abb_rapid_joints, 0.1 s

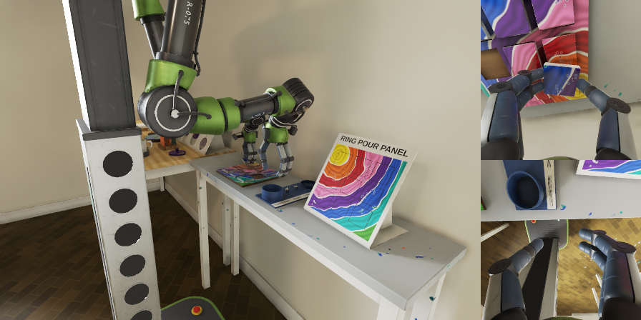R joints 4 -22 122 41 -102 91, 313 -165 154, 0 0 -100, 6 -100 0, 55, tips 0 -37 145, 12 36 147, -12 36 147. L joints -10 4 80 -43 -83 -90, 497 226 57, 1 4 -100, 26 96 5, 47, tips 0 32 145, 12 -32 146, -12 -32 146. Torso joints 827. Base. Camera -198 -737 420, 53 79 -30, 83 -56 0
T_ROB_R: MoveAbsJ [3.7,-22.5,122.0,40.8,-101.6,90.8], vmax, fine, tool0;
T_ROB_R: g_MoveTo 55.1;
T_ROB_R: Set_thumb [0.0,-36.6,144.9];
T_ROB_R: Set_index [11.5,35.6,146.7];
T_ROB_R: Set_middle [-11.5,35.6,146.7];
T_ROB_L: MoveAbsJ [-10.5,4.1,80.4,-42.9,-82.7,-89.6], vmax, fine, tool0;
T_ROB_L: g_MoveTo 47.3;
T_ROB_L: Set_thumb [0.0,32.1,145.0];
T_ROB_L: Set_index [11.5,-32.2,146.4];
T_ROB_L: Set_middle [-11.5,-32.3,146.4];
Set_torso [827.4];
Set_base [0.0,0.0,0.0];

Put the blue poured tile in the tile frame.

T_ROB_R: MoveAbsJ [3.8,-22.5,121.9,40.8,-101.6,90.8], vmax, fine, tool0;
T_ROB_R: g_MoveTo 55.6;
T_ROB_R: Set_thumb [0.0,-36.2,145.0];
T_ROB_R: Set_index [11.5,35.9,146.7];
T_ROB_R: Set_middle [-11.5,35.9,146.7];
T_ROB_L: MoveAbsJ [-19.3,5.9,77.7,-41.7,-92.9,-77.9], vmax, fine, tool0;
T_ROB_L: g_MoveTo 32.6;
T_ROB_L: Set_thumb [0.0,22.8,143.0];
T_ROB_L: Set_index [11.5,-23.5,144.7];
T_ROB_L: Set_middle [-11.5,-24.8,145.0];
